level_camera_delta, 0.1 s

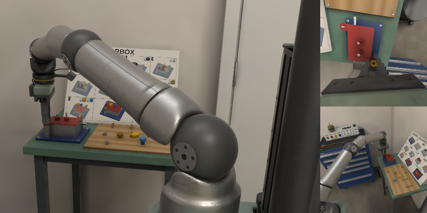R -354 436 1165, 0 100 -1, 12 -1 -99, 21. Base. Camera 502, 1 31 95, 100 -4 0

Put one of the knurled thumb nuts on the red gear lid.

R499501500500553500498 B500500500
